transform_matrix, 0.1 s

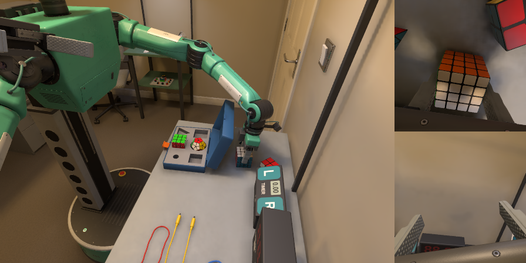R 439 -441 582, 100 -6 -7, -3 -93 36, 110. L 706 -3 46, -14 -3 -99, 17 -99 0, 60. Base. Camera 680 -664 660, -19 77 -61, 97 23 -1
right matrix: 0.089 -0.033 0.995 0.439 0.354 -0.933 -0.063 -0.441 0.931 0.358 -0.072 0.582; gripper: 0.110
left matrix: 0.976 0.169 -0.136 0.706 0.167 -0.986 -0.028 -0.003 -0.139 0.004 -0.990 0.046; gripper: 0.060
base: 0.000 0.000 0.000

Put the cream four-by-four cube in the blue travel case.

right matrix: 0.089 -0.033 0.996 0.439 0.355 -0.933 -0.063 -0.441 0.931 0.359 -0.071 0.582
left matrix: 0.976 0.169 -0.137 0.706 0.166 -0.986 -0.030 -0.003 -0.140 0.006 -0.990 0.049; gripper: 0.055
